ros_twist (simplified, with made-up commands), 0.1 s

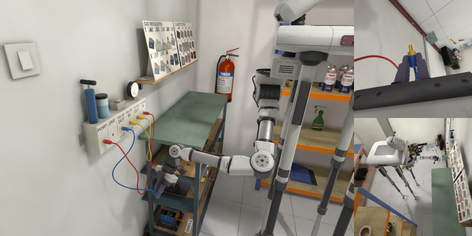R 633 394 669, 28 42 -86, -91 41 -10, 15. Base. Camera 212 1122 1392, 37 -85 -38, -91 -41 1

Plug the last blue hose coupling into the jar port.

twist: {linear: {x: -0.038, y: 0.021, z: 0.123}, angular: {x: -0.30, y: 0.18, z: 0.55}}
gripper: {position: 0.000}
cmd_vel: {linear: {x: 0.000, y: 0.000}, angular: {z: 0.00}}
